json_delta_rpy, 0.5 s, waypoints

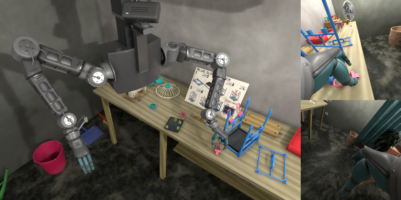R 288 -446 250, 0 0 -100, 100 0 0, 96, tips 15 -12 123, 21 106 124, 4 106 125, -13 107 122. L 513 287 54, 23 -30 -93, -81 -59 -1, 31, tips 15 -15 125, 15 -79 125, 6 -44 74, -10 -40 66. Base. Camera 945 -468 1078, -66 40 -63, 54 84 -3

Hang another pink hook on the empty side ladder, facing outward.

{"left": {"position": {"x": -1.0, "y": 1.6, "z": -14.4}, "rotation": {"roll": -0.4, "pitch": 0.3, "yaw": 0.0}, "grip": 0.23, "thumb": {"thumb_x": 0.0, "thumb_y": -4.5, "thumb_z": 0.0}, "index": {"index_x": 1.0, "index_y": 4.6, "index_z": 0.0}, "middle": {"middle_x": -1.0, "middle_y": 0.0, "middle_z": 0.0}, "ring": {"ring_x": 0.0, "ring_y": 1.0, "ring_z": 0.0}}}
